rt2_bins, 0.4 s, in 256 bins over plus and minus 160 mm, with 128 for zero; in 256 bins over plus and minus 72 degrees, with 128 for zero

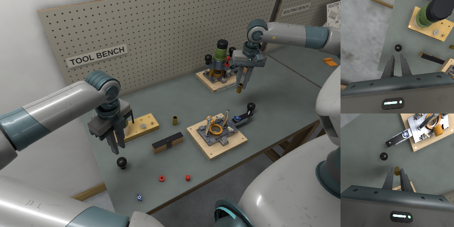R 577 -361 132, 1 0 -100, 56 83 0, 21. L 509 246 147, 0 1 -100, 45 -89 -1, 20. Base. Camera 38 309 761, 61 -34 -71, -49 -87 0

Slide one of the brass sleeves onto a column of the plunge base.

0 90 185 157 128 129 156 255 128 128 128 128 128 128 215 128 128 128
